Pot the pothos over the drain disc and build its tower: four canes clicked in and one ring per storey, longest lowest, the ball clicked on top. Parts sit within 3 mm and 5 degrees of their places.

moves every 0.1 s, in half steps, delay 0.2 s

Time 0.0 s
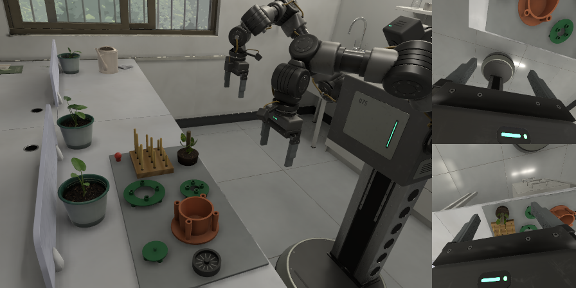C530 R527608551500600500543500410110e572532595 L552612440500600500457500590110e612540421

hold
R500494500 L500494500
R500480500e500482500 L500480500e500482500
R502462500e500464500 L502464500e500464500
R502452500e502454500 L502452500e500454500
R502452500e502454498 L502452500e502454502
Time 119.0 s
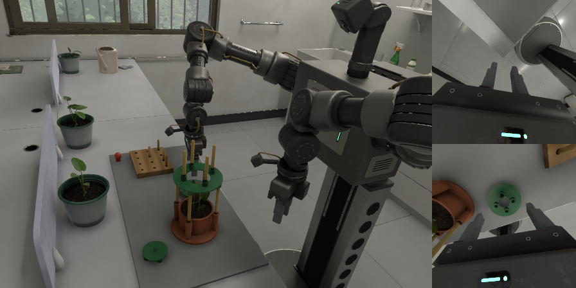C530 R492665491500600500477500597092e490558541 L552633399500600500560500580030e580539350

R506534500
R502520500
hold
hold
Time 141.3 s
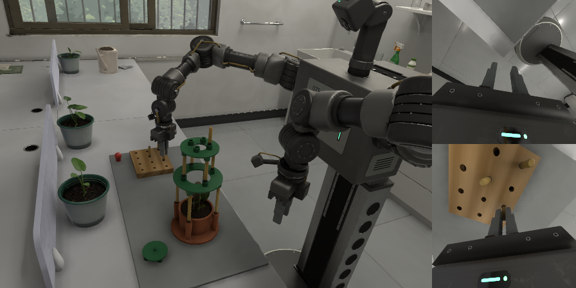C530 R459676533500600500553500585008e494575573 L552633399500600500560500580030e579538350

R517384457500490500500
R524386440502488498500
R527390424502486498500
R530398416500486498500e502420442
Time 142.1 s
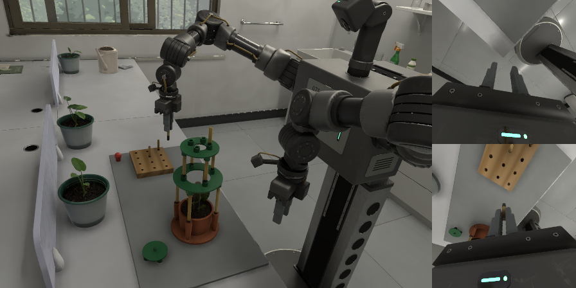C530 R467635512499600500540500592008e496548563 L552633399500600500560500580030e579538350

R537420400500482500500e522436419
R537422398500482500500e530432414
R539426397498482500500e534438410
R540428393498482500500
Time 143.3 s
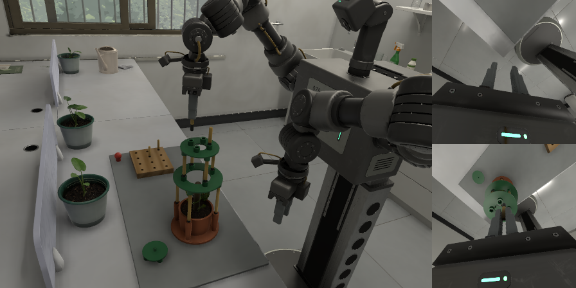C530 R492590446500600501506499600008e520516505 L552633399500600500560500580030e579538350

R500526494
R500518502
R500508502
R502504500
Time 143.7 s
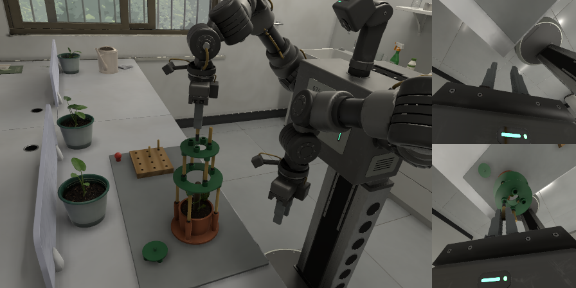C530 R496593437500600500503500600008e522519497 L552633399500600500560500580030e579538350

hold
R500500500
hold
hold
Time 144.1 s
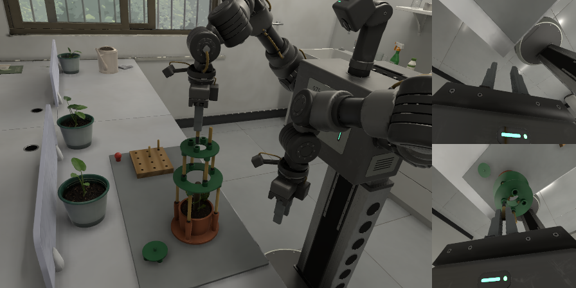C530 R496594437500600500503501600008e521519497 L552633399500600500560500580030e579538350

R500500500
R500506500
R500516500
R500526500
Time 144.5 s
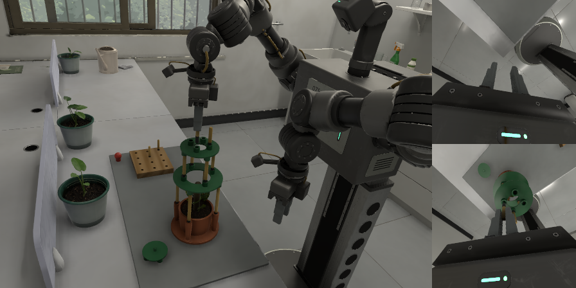C530 R496594437500600499503501600008e521519497 L552633399500600500560500580030e579538350

R500532500
R500534500
R500530500
R500522500500500498500
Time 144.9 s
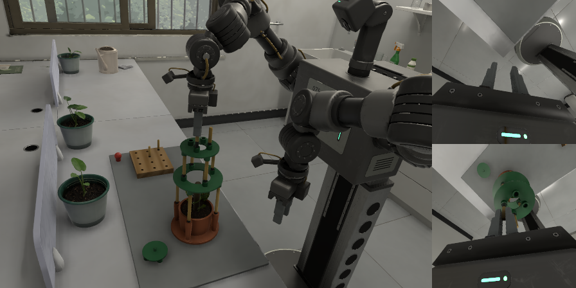C530 R496599437500600500503500600008e519521498 L552633399500600500560500580030e579538350

hold
R498514500502500498500
R498502500
R498496500
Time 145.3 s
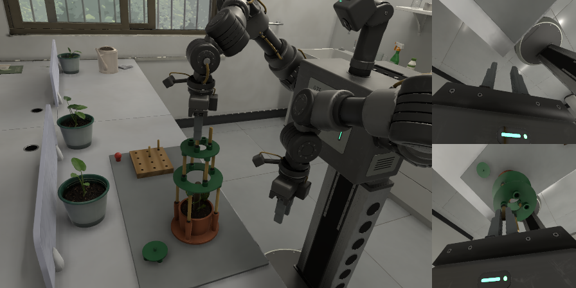C530 R496601437500600499504501600009e518523498 L552633400500600500560500580030e579538350

R500494502
R500494502
hold
hold
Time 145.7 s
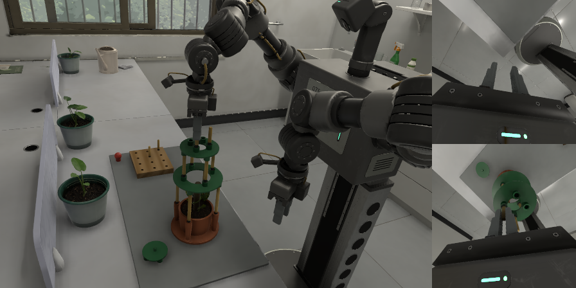C530 R496601437501600500503500600008e518523497 L552633399500600500560500580030e579538350

hold
R500504500
R500508500500500500513
hold
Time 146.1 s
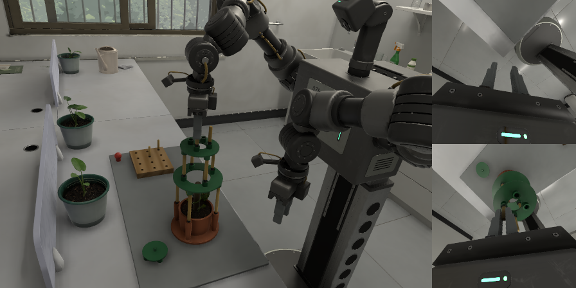C530 R496600437501600500503500600008e518522497 L552633399500600500560500580030e579538350

hold
hold
hold
hold
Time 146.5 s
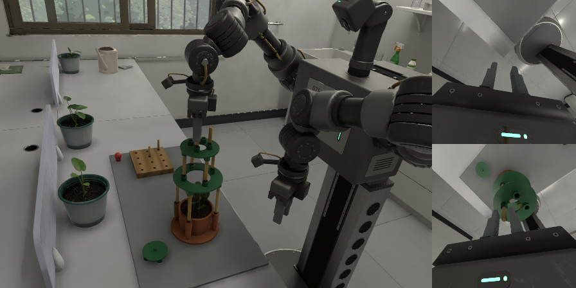C530 R495601437501600500504500600021e518523497 L552633399500600500560500580030e579538350

R500482500
R500464502
R498448506
R495448516500500500504
R479472543500502500500
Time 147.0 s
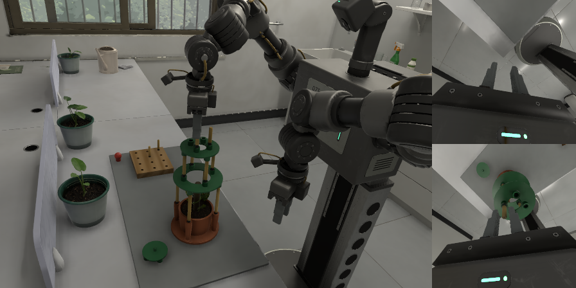C530 R495598437501600500504500600021e520521497 L552633399500600500560500580030e579538350

R463506576500504500500
R449536599500504500500
R444552606500506500500e449514595
R446560606500506500500e453520593
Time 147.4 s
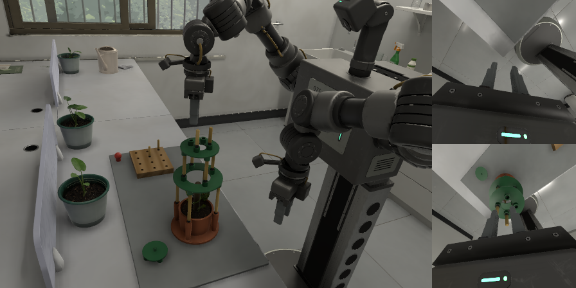C530 R492592445500600500505500600025e519518504 L552633399500600500560500580030e579538350

R448562605500508500500
R451562601500508500500
R449566603500508500500
R447570602500508500500e462548580
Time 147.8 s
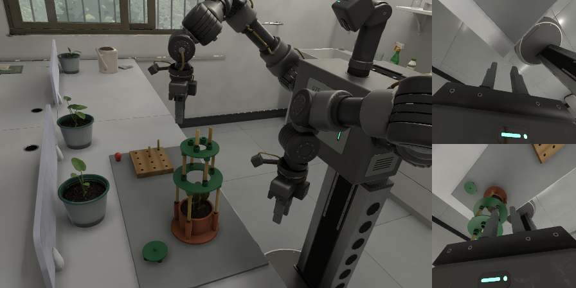C530 R480604467501600500509500600025e509522524 L552633399500600500560500580030e579538350

R447570602502510502500e464554578
R451570601502510502500e473552572
R453570597500508500500e477558571
R451572595500508500500e477566569
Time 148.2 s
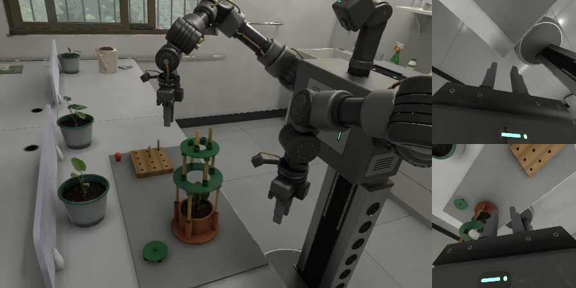C530 R469618489500600500516500599025e500532541 L552633399500600500560500580030e579538350

R451574599500508500500e482562563
R451576597500508502500e484566557
R451578595500508502500e488568553
R453578591500508502500e489568543
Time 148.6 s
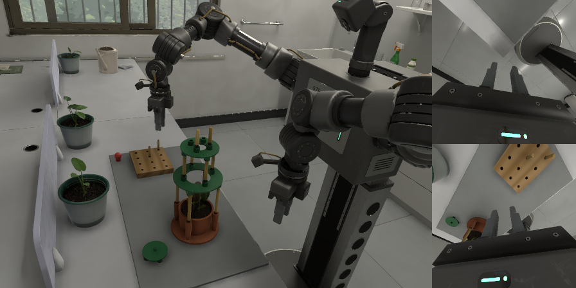C530 R459633509501600499521500598025e496544555 L552633399500600500560500580030e579538350

R456582589502506500500e491570537
R458584581500506500500e492574531
R465582570e492572522
R477568544500504502500
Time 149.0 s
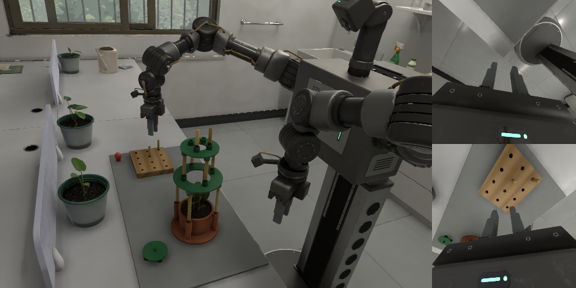C530 R449650529500600500527500596025e494559565 L552633399500600500560500580030e579538350

R491550519
R498530504
R500518500
hold
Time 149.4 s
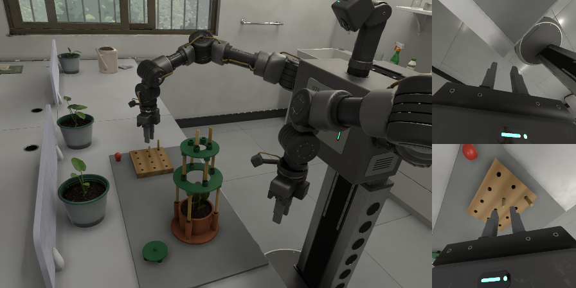C530 R443665539500600499529501596025e492571567 L552633400500600500560500580030e579538350

hold
hold
hold
hold
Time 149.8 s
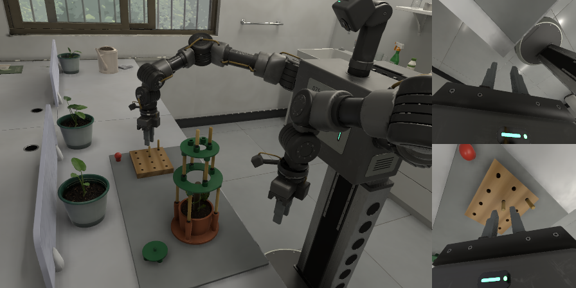C530 R443667539500600500529500596025e492572567 L552633399500600500560500580030e579538350

hold
R502518498
R502538496502498500500
R502548498
R498542498500500500500
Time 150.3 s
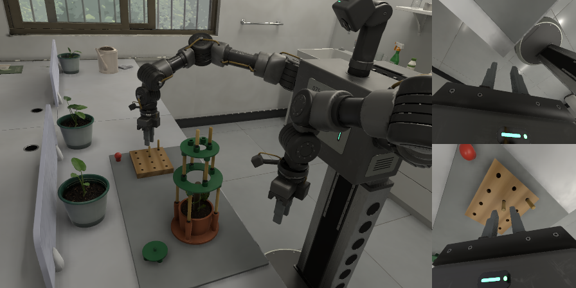C530 R443668539500600499529501596025e492573567 L552633399500600500560500580030e579538350

R498526500
hold
hold
R502498500500500500474
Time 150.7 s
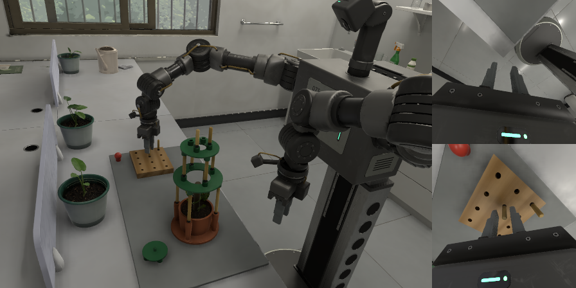C530 R444677538500600500529500596025e491578565 L552633399500600500560500580030e579538350

hold
R500500500
hold
hold
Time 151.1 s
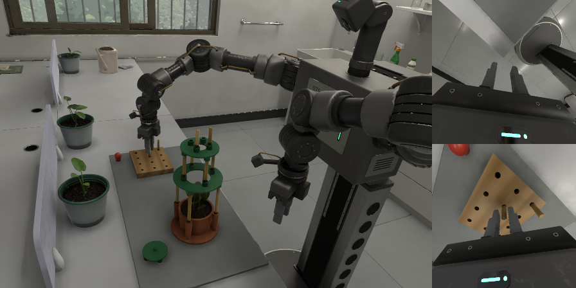C530 R444677538500600500529500596012e491578565 L552633399500600500560500580030e579538350

hold
R500482500
R502460498
R509434485500502500500
R522418467500506500500
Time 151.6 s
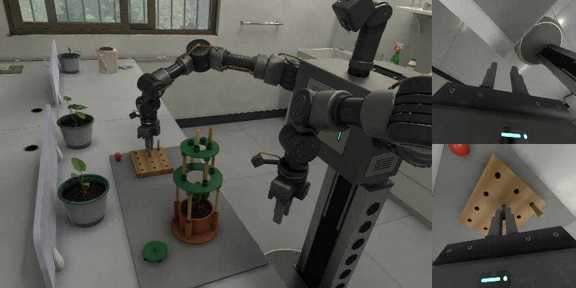C530 R444676538500600500529500596008e491577565 L552633399500600500560500580030e579538350

R536410444500508500500
R547408429500510498500
R552410419500512498500e504442478
R552412415500516498500e504434468
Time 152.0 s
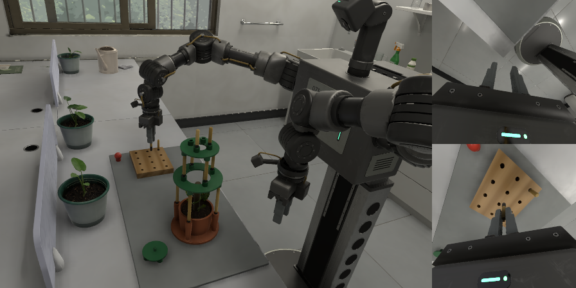C530 R448660532499600500532500595009e493568568 L552633399500600500560500580030e579538350

R556416412500516498500e507426458
R556418412500516498500e507432452
R556418412500518500500e512426445
R556420412500518500500e516428441
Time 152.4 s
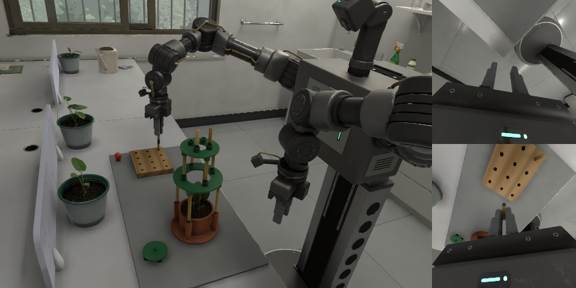C530 R458642515500600500542500591009e494555562 L552633399500600500560500580030e579538350

R558422412500518498500e523424435
R559424410500518498500e525432434
R557422410500518498500e525440434
R559424408498518498500e533438430
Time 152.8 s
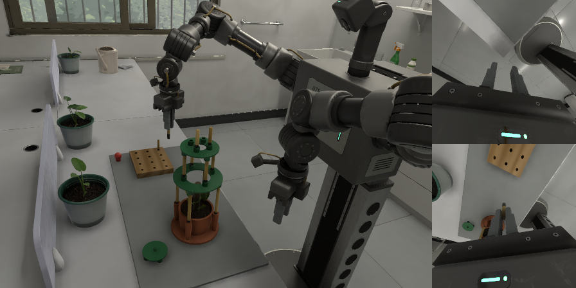C530 R470625497500600500553500585009e497540550 L552633399500600500560500580030e579538350

R559426410498518500500e537440428
R559426408500516500500e541446425
R559428408500514500500e548446423
R559432408500514500500e552450421
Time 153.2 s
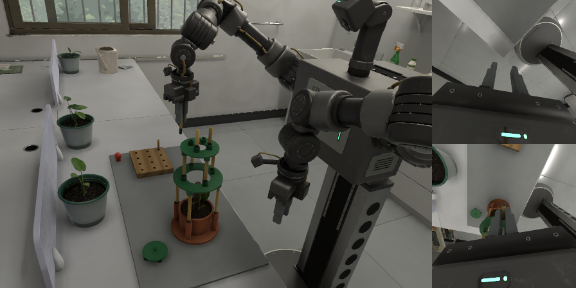C530 R483609478500600500564500577009e504526535 L552633399500600500560500580030e579538350

R557438410498512500500e549462425
R552450419498508498500
R536476444
R518502471500502500500
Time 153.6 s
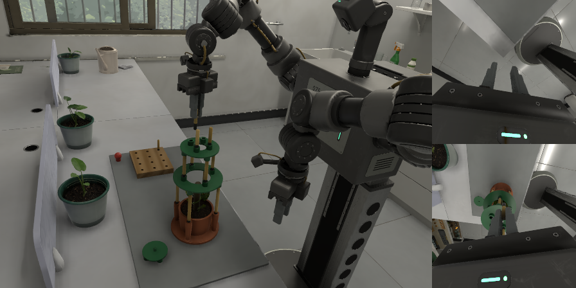C530 R495595458499600500571500570009e514517519 L552633399500600500560500580030e579538350

R505516490
R500514500
R500508502
R500504500
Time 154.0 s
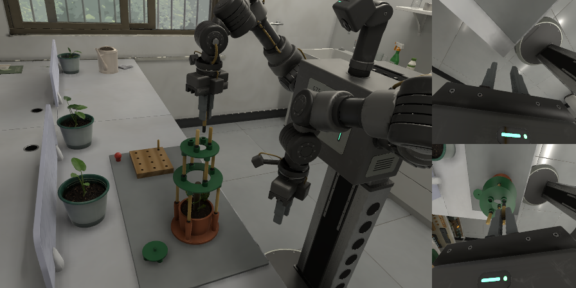C530 R500593450500600500573500568009e517516512 L552633399500600500560500580030e579538350

hold
hold
hold
R500510502
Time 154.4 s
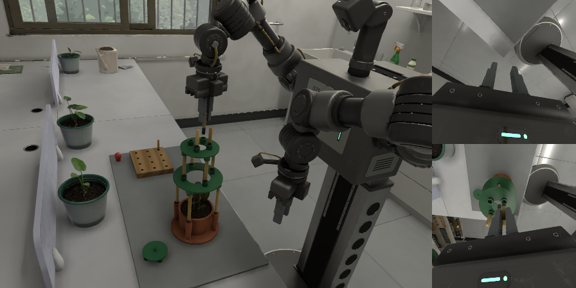C530 R500594450500600500573500568009e516517512 L552633399500600500560500580030e579538350

R502522500
R502530500
R500534500
R500534500
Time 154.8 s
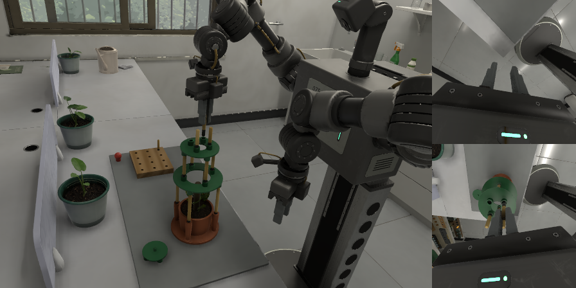C530 R500596450500600500573500568009e515518512 L552633399500600500560500580030e579538350

R500526500
R500522500
R498520500
R498508500
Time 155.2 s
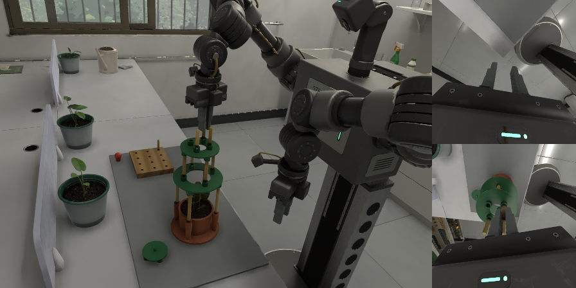C530 R500601450500600500573501568009e513521512 L552633399500600500560500580030e579538350

R498498502
R498494502
hold
hold
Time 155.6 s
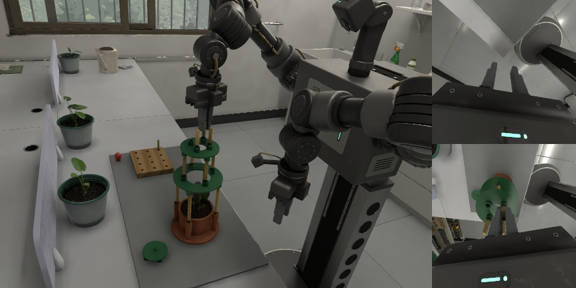C530 R500601450500600500573500568009e513521512 L552634399500600500560500580030e579538350

hold
hold
R500504500
R500508500500500500513
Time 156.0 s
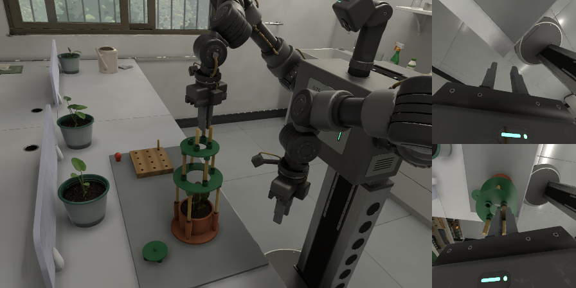C530 R500600450500600500573500569009e513520512 L552633399500600500560500580030e579538350

hold
hold
hold
hold
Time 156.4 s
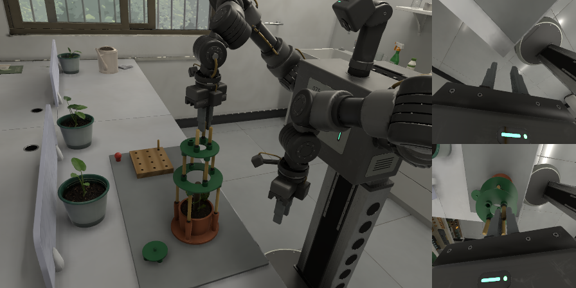C530 R500601450500600500573500569018e513521512 L552633399500600500560500580030e579538350

hold
R502482500
R500464502
R498452506
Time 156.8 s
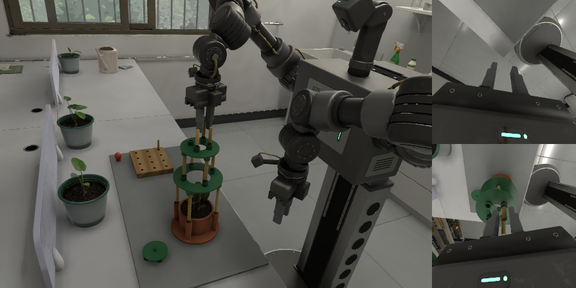C530 R500601450500600500573500569022e513521512 L552633399500600500560500580030e579538350

R493456514500500500504
R481486543500496500500e501486540
R465520574500494500500e479502569
R453544597500492500500e464516586
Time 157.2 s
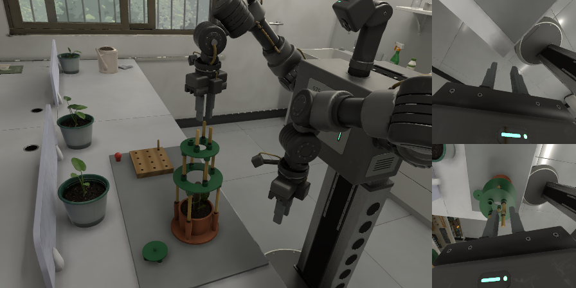C530 R499593452500600500573500569026e516517513 L552633399500600500560500580030e579538350

R450554605500488500500e462526590
R450560607500486500500e465530592
R452562605500486500500e472534588
R453562603500484500500e476536583
